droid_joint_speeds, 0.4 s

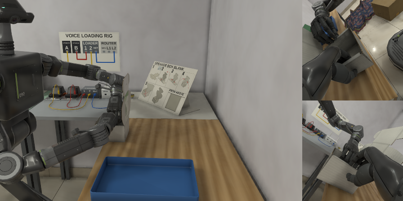R joints 39 25 -41 90 114 -58 -70, 434 38 82, -3 72 -70, -3 69 72, 21, tips 15 29 124, 21 65 125, 4 65 125, -13 66 122, -27 68 109. L joints 64 57 -68 108 -83 63 137, 410 178 45, 1 2 -100, -8 100 2, 4, tips 16 -40 122, 20 -59 123, 4 -60 123, -12 -65 121, -27 -62 109. Torso joints 270. Base. Camera 768 -998 555, -13 94 -31, 99 14 0

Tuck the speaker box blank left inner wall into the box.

[0.00, 0.00, 0.00, -0.01, 0.00, 0.00, 0.00, 0.93, 0.000, 0.000, 0.000, 0.000, 0.000, 0.000, 0.000, 0.003, 0.002, 0.000, 0.000, 0.000, 0.000, 0.000, 0.000, -0.07, -0.01, -0.02, -0.05, -0.03, -0.06, -0.07, 1.00, 0.000, -0.011, -0.004, 0.001, 0.005, -0.001, 0.002, 0.007, 0.000, 0.000, 0.006, 0.000, 0.000, 0.003, 0.000, -0.001, 0.000, 0.000, 0.002]
